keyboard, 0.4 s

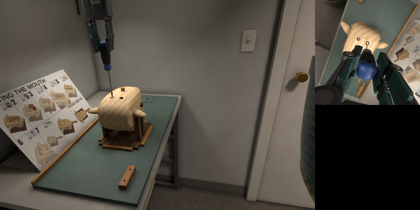R -189 100 719, 0 100 1, -100 0 7, 31. Base. Camera 1329, -2 42 91, 100 4 0

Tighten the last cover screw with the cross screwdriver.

> d3 w1 q44 x31
